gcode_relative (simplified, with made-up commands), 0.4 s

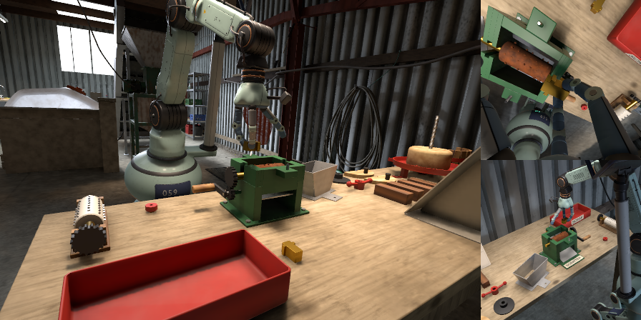R 443 96 216, 1 0 -100, 3 -100 0, 79, tips 0 -111 126, 14 3 149, -16 3 149. Base. Camera 996 -246 314, -85 48 -22, 49 87 5

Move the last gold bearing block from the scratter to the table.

G91 G1 X85.6 Y38.1 Z-12.1 A-0.1 B0.2 C10.4 S64.4
